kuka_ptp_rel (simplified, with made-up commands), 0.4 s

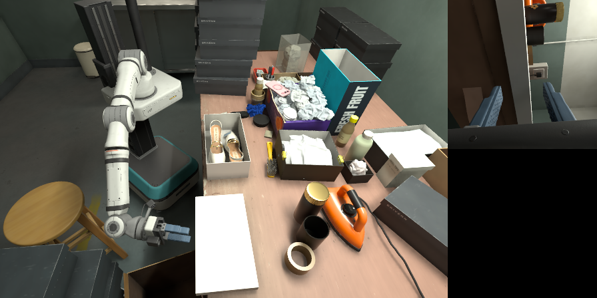R joints 43 88 36 97 77 -35, 785 -374 18, 84 54 -3, 3 2 100, 54. Torso joints 459. Camera 1060 -531 742, -43 53 -73, 77 64 2

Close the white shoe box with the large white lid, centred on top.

PTP_REL {A1 -0.01, A2 2.68, A3 -4.29, A4 0.20, A5 0.86, A6 1.56}
